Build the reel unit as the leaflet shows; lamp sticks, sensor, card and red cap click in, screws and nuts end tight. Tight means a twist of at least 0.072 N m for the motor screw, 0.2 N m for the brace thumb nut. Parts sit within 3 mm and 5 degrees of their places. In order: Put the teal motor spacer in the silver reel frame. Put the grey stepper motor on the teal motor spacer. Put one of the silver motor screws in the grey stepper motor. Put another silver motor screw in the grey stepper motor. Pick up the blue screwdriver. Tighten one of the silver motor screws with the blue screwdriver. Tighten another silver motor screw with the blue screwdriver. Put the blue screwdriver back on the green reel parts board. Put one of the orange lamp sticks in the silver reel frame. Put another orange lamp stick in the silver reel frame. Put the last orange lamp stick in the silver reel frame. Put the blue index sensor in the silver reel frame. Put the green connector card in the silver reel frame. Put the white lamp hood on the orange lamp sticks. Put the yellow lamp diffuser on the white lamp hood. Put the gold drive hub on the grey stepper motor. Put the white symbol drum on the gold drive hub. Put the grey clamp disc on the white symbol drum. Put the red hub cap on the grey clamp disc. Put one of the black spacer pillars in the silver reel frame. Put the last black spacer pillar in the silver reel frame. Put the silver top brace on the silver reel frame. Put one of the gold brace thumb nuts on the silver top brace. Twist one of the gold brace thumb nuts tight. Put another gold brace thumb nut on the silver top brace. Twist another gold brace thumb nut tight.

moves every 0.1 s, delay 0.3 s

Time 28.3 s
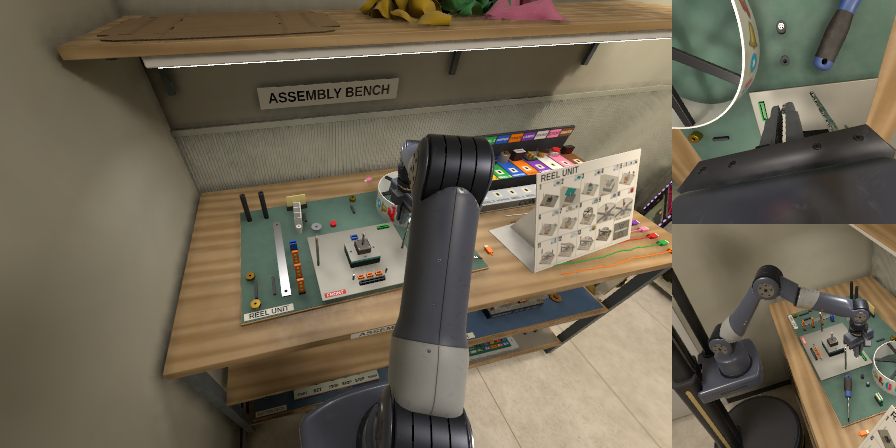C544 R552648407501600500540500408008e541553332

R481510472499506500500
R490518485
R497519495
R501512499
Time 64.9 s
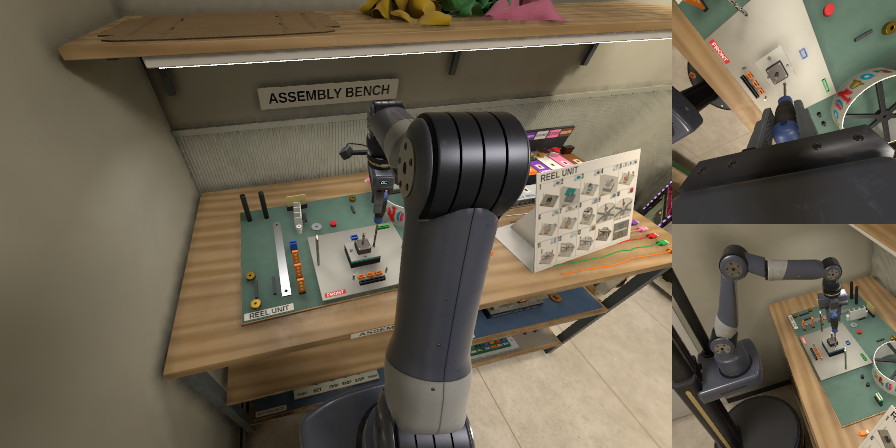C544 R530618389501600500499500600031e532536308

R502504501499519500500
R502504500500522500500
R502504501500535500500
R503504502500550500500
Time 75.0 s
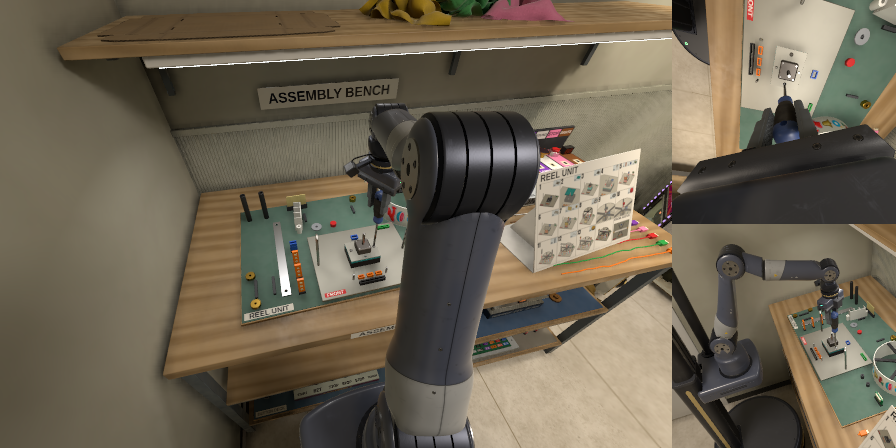C544 R531618387501600501431500572031e532535306

hold
hold
R501500500
hold
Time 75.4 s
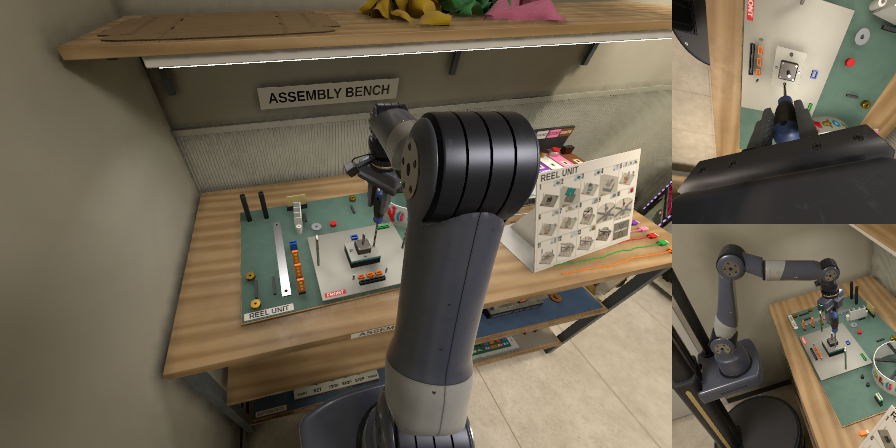C544 R531618387501600501431500572031e532535306

hold
R500501499
hold
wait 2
R501501500
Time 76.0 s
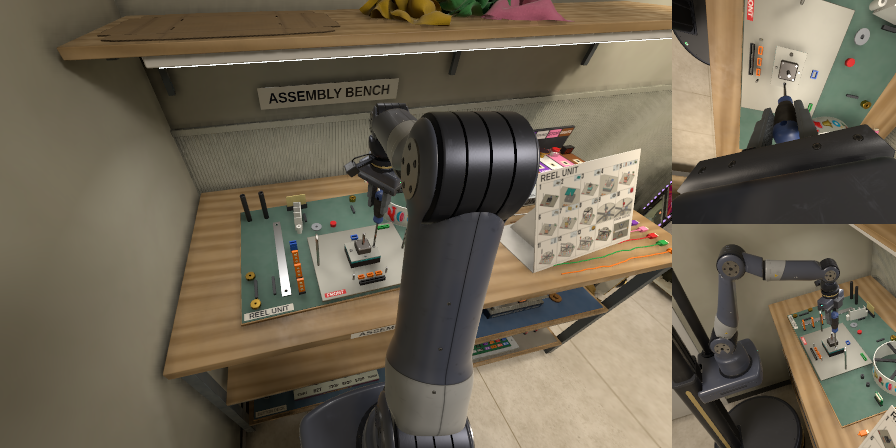C544 R531618387501600501431500572031e532535306

hold
R501502500
hold
hold
R501501499
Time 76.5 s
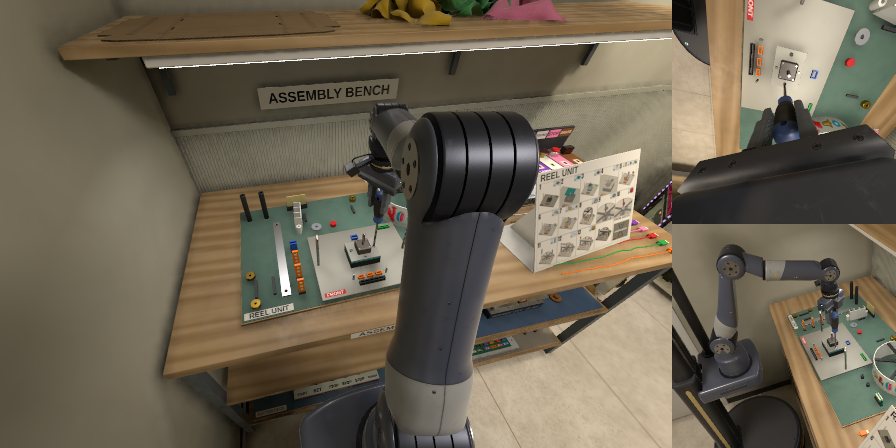C544 R531618387501600501431500572031e532535306

R500501499
hold
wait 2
R500502499
hold
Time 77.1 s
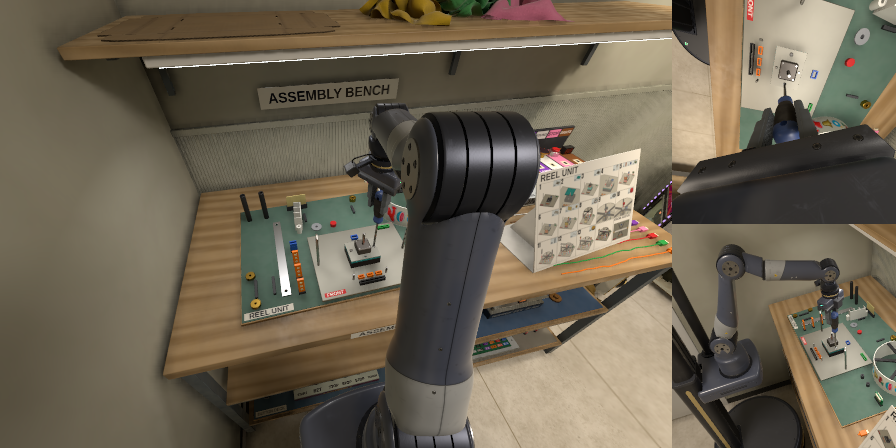C544 R531618387501600501431500572031e532535306

R500501499
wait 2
R501502500
R501501499
hold
R501502499
hold
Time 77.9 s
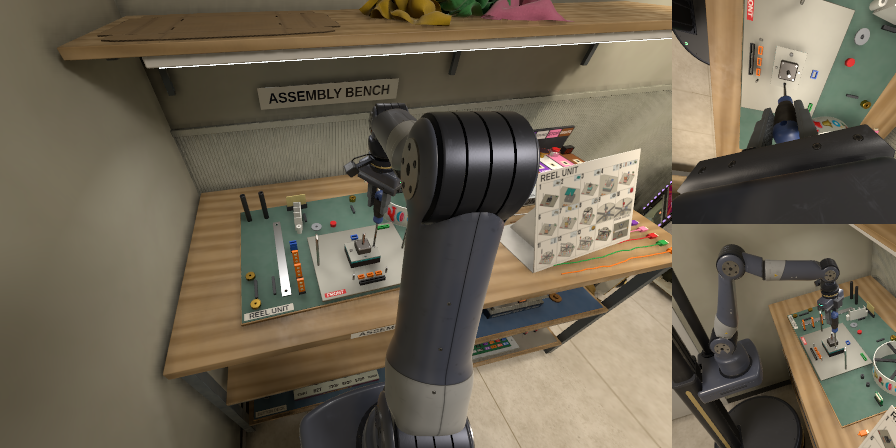C544 R531618387501600501431500572031e532535306

hold
R500501499
hold
R500501500
hold
R500502500
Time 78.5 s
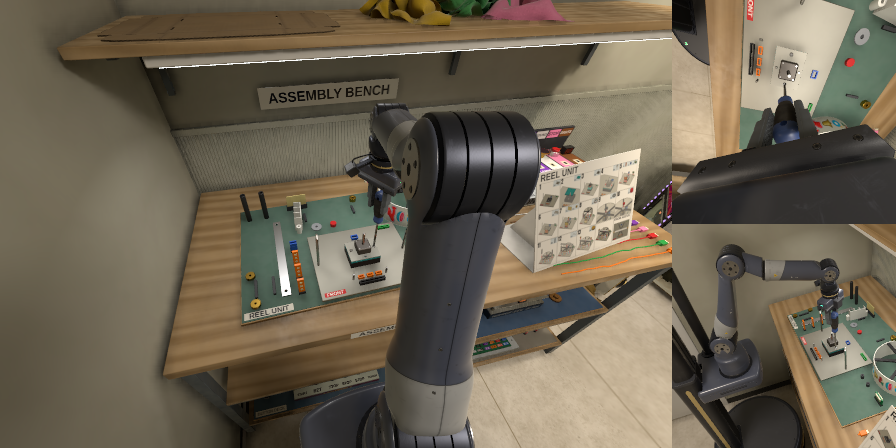C544 R531618387501600501431499572031e532535306

hold
hold
R500501500
hold
R501501499
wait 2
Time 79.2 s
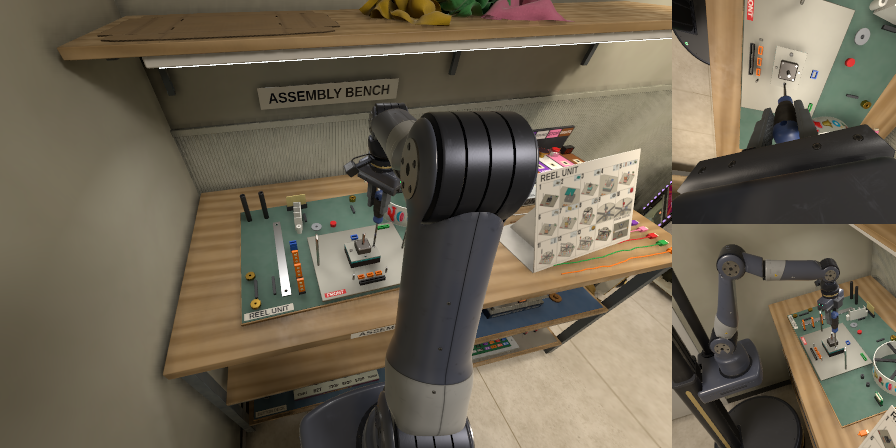C544 R531618387501600501431500572031e532535306

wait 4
R500499500
R502498501499500501500
R503497502498500502500
R503497502498500502500
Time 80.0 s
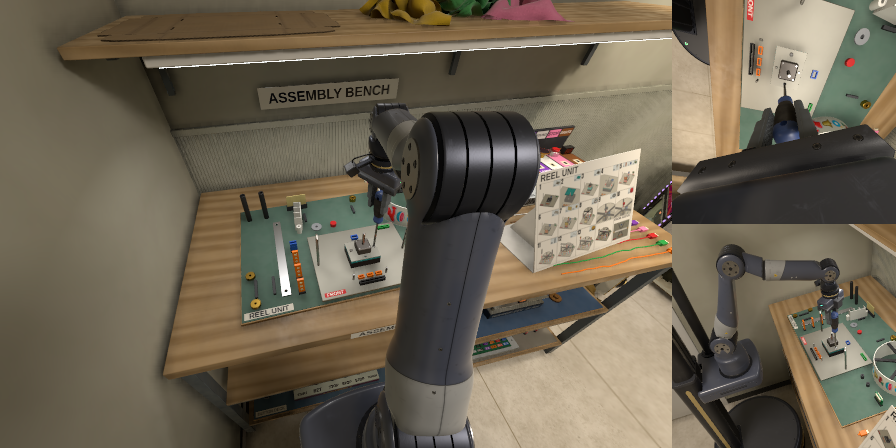C544 R531618387501600501431500572031e532535306

R501497500
hold
hold
hold
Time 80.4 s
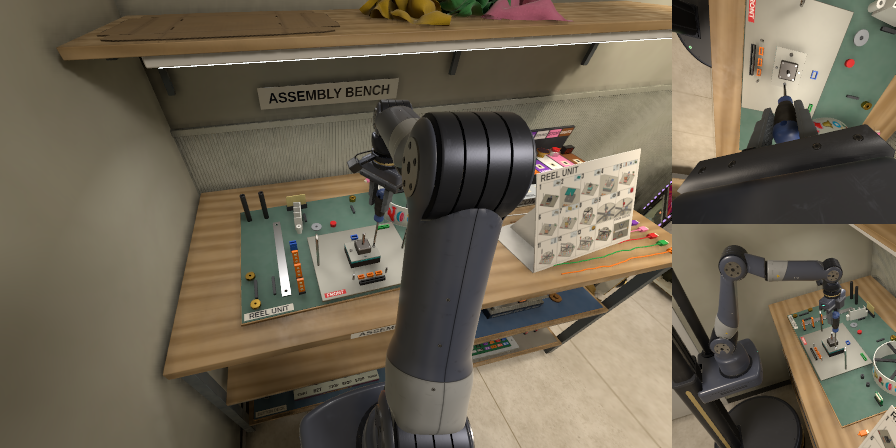C544 R532617388498600499431500572031e533536307

hold
hold
hold
hold
hold
hold
hold
R501499500
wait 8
R501500499
R501501499
R501502499
R500502499
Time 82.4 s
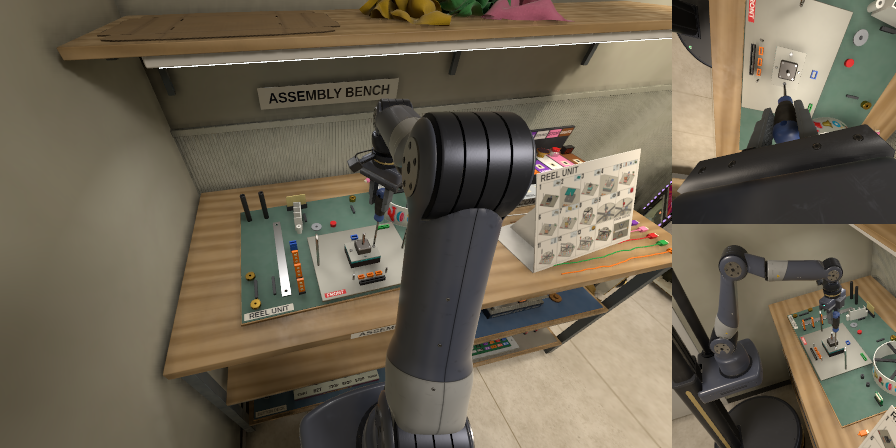C544 R532617388498600499431500572031e533536308

R500502499
R500502499
hold
R501502500
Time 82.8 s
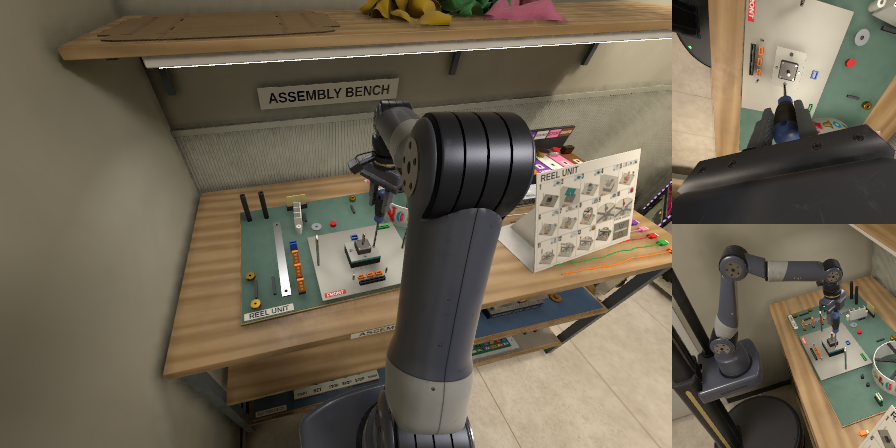C544 R532618388498600499431500572031e533536308

R500499500
hold
hold
hold
hold
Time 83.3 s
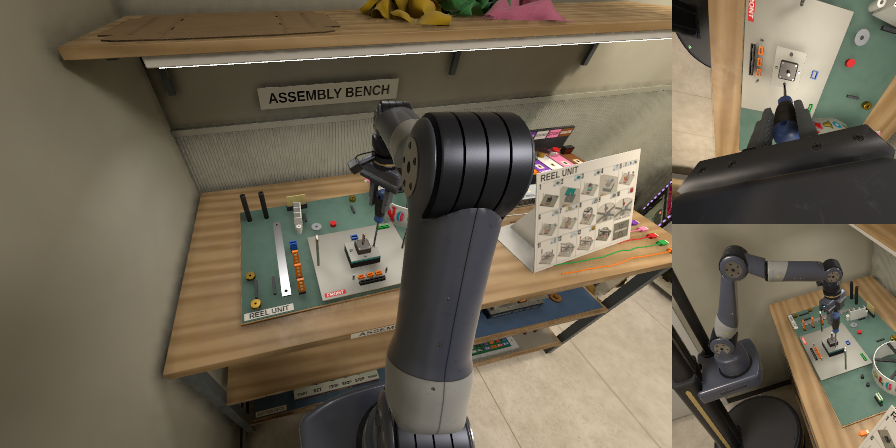C544 R532618388498600499431500572031e533536308

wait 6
R501501499
hold
R500502499
R500502499500502500500
R500502499500505500500
R500502499500507500500
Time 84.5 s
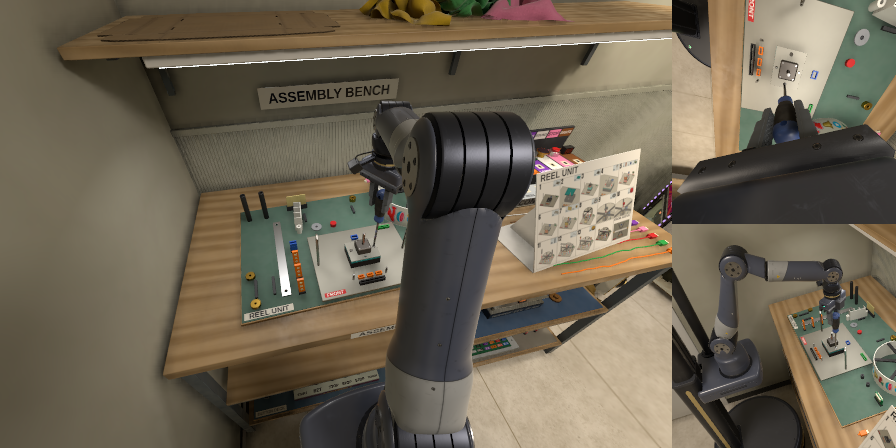C544 R532618388498600499431500572031e533536308

R500502499500508500500
R500501499500509500500
R500501499500509500500
R500502499500508500500
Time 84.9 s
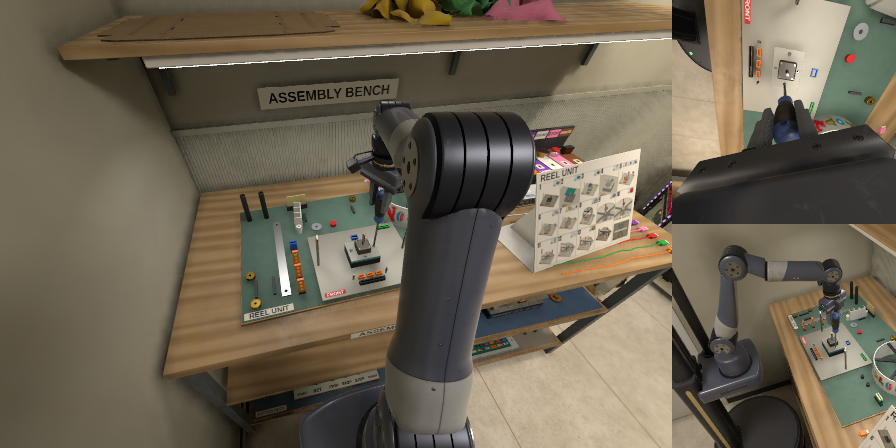C544 R532618388499600499436500577031e533536308

R501502499500508501500
R501501499500508501500
R500501499500508500500
R500501499500508500500
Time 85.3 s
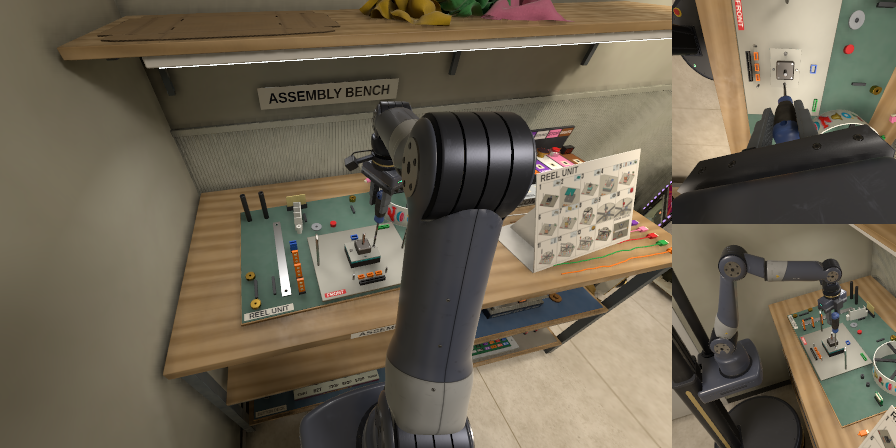C544 R531618388499600500447500585031e532536307

R500502499500508500500
R500501499500509500500
R500501499500508500500
R502501499500508501500
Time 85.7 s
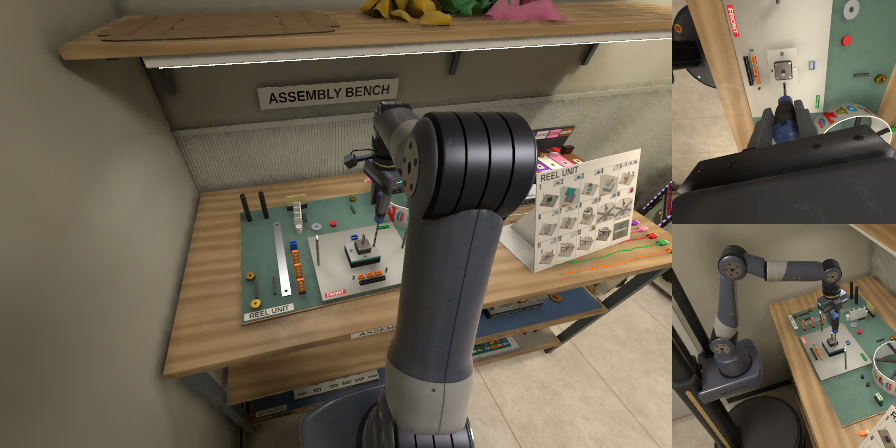C544 R532618388498600500456499590031e533536307

R502501501499508501500
R499499499500497499500
hold
hold
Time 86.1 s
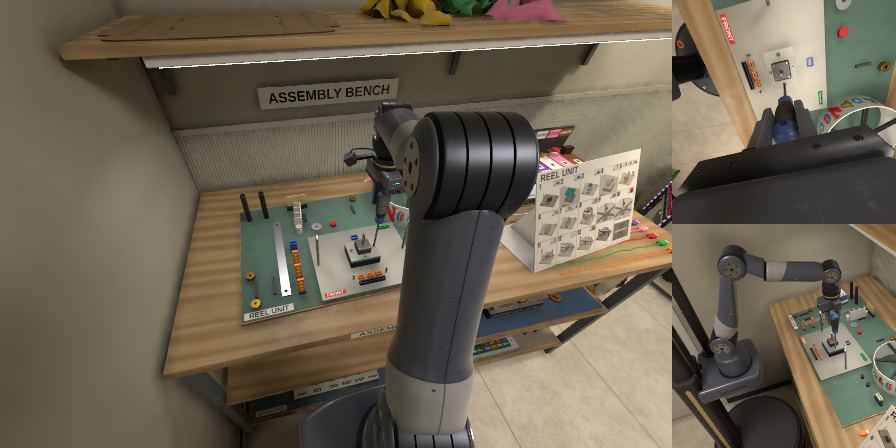C544 R532618388497600501469499595031e533535307

hold
hold
R500500500
R500501500
